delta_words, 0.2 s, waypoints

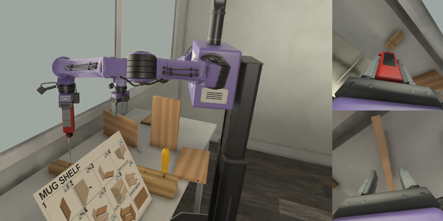R -210 534 1383, 0 100 0, 61 0 79, 60. L -356 435 1003, 0 100 0, -23 0 97, 46. Base. Camera 1458, 3 34 94, 100 -7 0

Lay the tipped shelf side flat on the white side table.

R right 1 down 35 tipaway 0 L up 1 close 10 B500500500
